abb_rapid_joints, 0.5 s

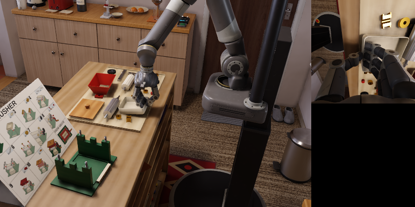R joints -11 18 8 130 -14 37 6, 440 122 65, 0 0 -100, 100 10 0, 0, tips 0 -11 175, 30 10 177, 0 10 177, -30 9 177. Torso joints 798. Base. Camera 12 1349 877, 25 -81 -53, -95 -32 4
MoveAbsJ [-10.5,18.2,7.8,130.1,-13.8,37.0,6.4], vmax, fine, tool0;
g_MoveTo 0.0;
Set_thumb [0.0,-11.1,174.6];
Set_index [30.3,9.6,177.3];
Set_middle [0.0,9.5,177.3];
Set_ring [-30.3,9.5,177.3];
Set_torso [797.9];
Set_base [0.0,0.0,0.0];

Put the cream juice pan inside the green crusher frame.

MoveAbsJ [-8.0,11.7,11.6,129.3,-15.9,46.2,-10.3], vmax, fine, tool0;
Set_thumb [0.0,7.1,165.0];
Set_index [30.3,0.4,173.4];
Set_middle [0.0,0.3,173.4];
Set_ring [-30.3,0.3,173.4];
